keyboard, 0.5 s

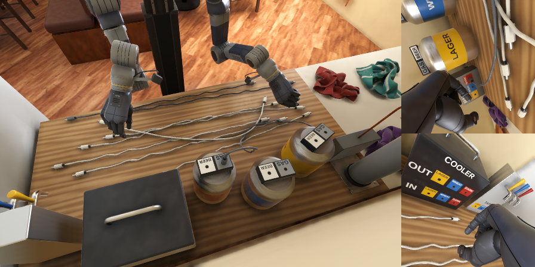R -245 559 352, -12 99 -11, -19 -13 -97, 12, tips 15 28 124, 15 66 126, 7 44 74, -10 41 66, -22 40 59. L 387 618 538, 89 45 3, 5 -18 98, 12, tips 15 -28 124, 15 -66 126, 7 -43 74, -10 -40 66, -21 -39 59. Base. Camera 736, 0 85 52, 100 0 0

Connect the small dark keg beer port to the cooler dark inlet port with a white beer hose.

R> a89 f19 w49 i3 q1 j14 L> a46 r10 w35 k7 q19 j3 x1
